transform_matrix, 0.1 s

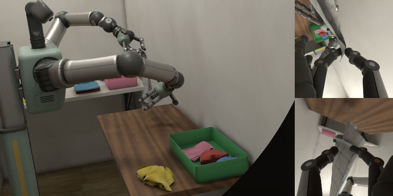R 578 -24 150, -12 87 -47, -90 -30 -33, 23, tips 0 -21 145, 23 103 129, 0 20 146, -23 102 130. L 540 50 370, 48 -70 -53, 84 19 50, 0, tips 0 10 146, 23 -78 145, 0 -5 149, -23 -78 145. Base. Camera -3 -1859 686, 27 92 -27, 95 -30 -9
right matrix: 0.430 -0.895 -0.115 0.578 -0.384 -0.297 0.874 -0.024 -0.817 -0.332 -0.472 0.150; gripper: 0.023; thumb: 0.000 -0.021 0.145; index: 0.023 0.103 0.129; middle: 0.000 0.020 0.146; ring: -0.023 0.102 0.130
left matrix: 0.250 0.844 0.475 0.540 0.682 0.195 -0.705 0.050 -0.687 0.500 -0.527 0.370; gripper: 0.000; thumb: 0.000 0.010 0.146; index: 0.023 -0.078 0.145; middle: 0.000 -0.005 0.149; ring: -0.023 -0.078 0.145
base: 0.000 0.000 0.000

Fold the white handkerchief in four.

right matrix: 0.430 -0.895 -0.115 0.578 -0.384 -0.297 0.874 -0.023 -0.817 -0.332 -0.472 0.150; gripper: 0.024; thumb: 0.000 -0.022 0.145; ring: -0.023 0.103 0.130
left matrix: 0.250 0.844 0.475 0.540 0.683 0.194 -0.704 0.050 -0.687 0.501 -0.527 0.370; thumb: 0.000 0.000 0.141; middle: 0.000 0.013 0.140
